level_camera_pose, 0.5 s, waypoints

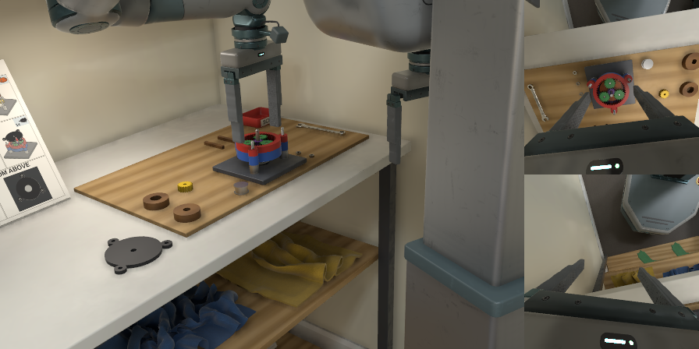R 295 454 1152, 0 100 0, -89 0 -45, 128. L -36 390 1164, 0 100 0, -65 0 -76, 102. Base. Camera 486, -3 39 92, 100 7 0
R574614538500600500411500455128 L491597541500600500435500424102 B500500500

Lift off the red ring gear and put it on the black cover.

L491603541500600500435500424102
